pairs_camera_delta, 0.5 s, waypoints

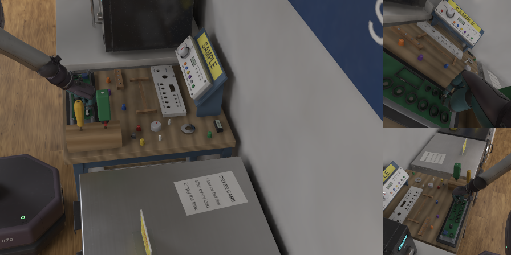R -394 -79 1847, -3 75 67, 98 -12 17, 0, tips 15 35 125, 16 56 126, 6 44 71, -10 41 63, -21 40 57. Base. Camera 1209, 5 -76 -65

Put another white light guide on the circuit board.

position x=+0 y=-1 z=-1 grip=+7 thumb thumb_x=+1 thumb_y=-3 thumb_z=+0 index index_x=-1 index_y=+7 index_z=+0 middle middle_x=+0 middle_y=+0 middle_z=+2 ring ring_x=+0 ring_y=+0 ring_z=+1 little little_x=+0 little_y=+0 little_z=+2
